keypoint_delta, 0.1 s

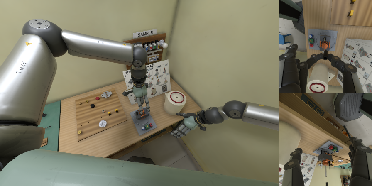R 244 623 243, -44 88 17, -36 -1 -93, 126, tips 0 -75 145, 23 74 147, 0 74 147, -23 74 146. L -1 517 351, 2 100 -5, -40 5 91, 8, tips 0 14 144, 23 -81 144, 0 -12 146, -23 -81 144. Base. Head 7 51. Camera 1570, 0 78 63, 100 0 0

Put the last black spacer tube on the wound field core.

R500500500500500500500500500t500500500i500500500m500501500r500499500 L539509507502500493496501507t500492497i500500500m500513495r500500500 B500500500
